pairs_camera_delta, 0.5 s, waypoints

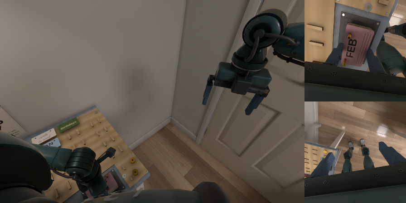R 219 11 419, 0 73 68, 94 24 -25, 110. L -189 314 520, 0 73 68, 65 52 -55, 57. Base. Head 20 43. Camera 629, 0 -73 -68

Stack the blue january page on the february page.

R: position x=+0 y=+0 z=+0 | L: rotation rx=+0.1 ry=+0.0 rz=+0.0 grip=+15 | base forward=+0 left=+0 turn_left=+0.0 | head pan=-0.1 tilt=+0.0
